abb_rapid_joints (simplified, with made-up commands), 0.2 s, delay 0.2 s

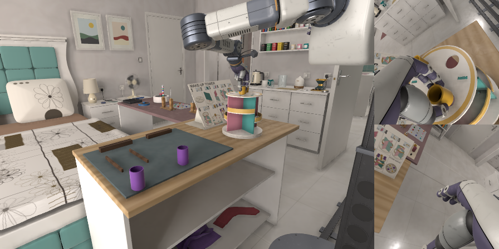R joints 108 96 -66 129 -86 92 -146, 370 -390 542, 0 0 -100, 100 0 0, 96, tips 15 -12 123, 21 106 124, 4 106 125, -13 107 122, -28 104 102. L joints 75 47 -90 114 77 -46 -3, 471 69 260, 2 -1 -100, -34 94 -1, 26, tips 15 -26 124, 24 -67 126, 6 -67 125, -10 -43 56, -22 -42 51. Torso joints 857. Base. Camera -324 876 403, 82 -49 -29, -51 -86 -3
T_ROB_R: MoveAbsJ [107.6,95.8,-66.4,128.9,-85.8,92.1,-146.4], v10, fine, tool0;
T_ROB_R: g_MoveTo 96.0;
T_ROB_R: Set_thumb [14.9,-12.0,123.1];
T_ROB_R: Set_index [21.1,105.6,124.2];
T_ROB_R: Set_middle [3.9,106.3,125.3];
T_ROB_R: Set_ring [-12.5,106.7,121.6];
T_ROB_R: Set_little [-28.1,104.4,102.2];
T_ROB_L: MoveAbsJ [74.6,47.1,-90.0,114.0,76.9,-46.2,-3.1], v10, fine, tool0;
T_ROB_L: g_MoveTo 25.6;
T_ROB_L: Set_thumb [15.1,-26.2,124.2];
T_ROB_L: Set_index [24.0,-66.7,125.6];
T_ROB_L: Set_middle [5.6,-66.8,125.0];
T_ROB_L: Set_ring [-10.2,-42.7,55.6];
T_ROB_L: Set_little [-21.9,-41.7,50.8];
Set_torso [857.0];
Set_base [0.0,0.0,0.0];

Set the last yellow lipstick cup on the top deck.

T_ROB_L: MoveAbsJ [74.0,46.9,-90.1,113.1,77.9,-46.2,-4.0], v20, fine, tool0;
T_ROB_L: g_MoveTo 10.6;
T_ROB_L: Set_thumb [16.7,-42.5,119.6];
T_ROB_L: Set_index [22.1,-57.4,122.4];
T_ROB_L: Set_middle [6.2,-58.9,121.8];
T_ROB_L: Set_ring [-10.3,-42.9,55.3];
T_ROB_L: Set_little [-21.2,-40.8,51.5];
Set_base [0.0,0.1,0.0];
